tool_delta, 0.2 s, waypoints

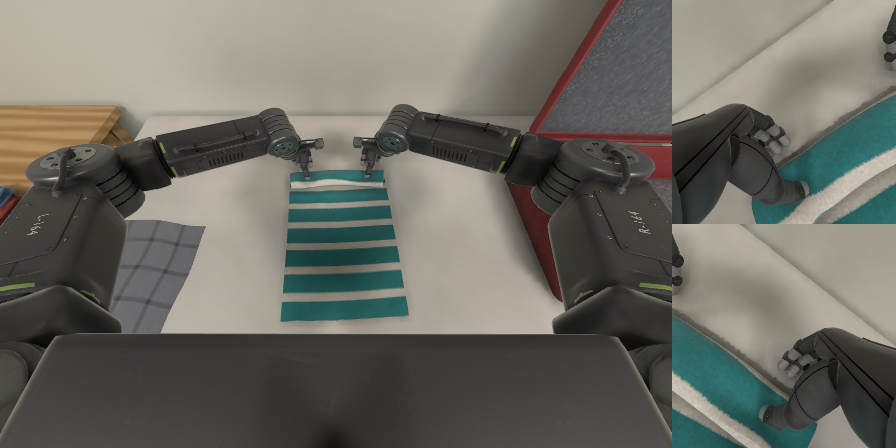R 84 500 467, -16 97 -16, -4 16 99, 42, tips 13 12 104, 18 67 106, 3 67 105, -11 67 102, -23 69 91. L -78 500 460, 18 97 -15, 4 -16 -99, 42, tips 13 -12 105, 18 -67 106, 3 -67 106, -10 -67 102, -23 -69 92. Base. Head 0 60. Camera 1285, 0 87 50, 100 0 0

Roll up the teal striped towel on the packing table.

R499501506500500500501t500500500i499501500m500500499r500500500l499500501 L499499506500500500501t500500500i500499500m500500499l500500500 B500500500 E500500
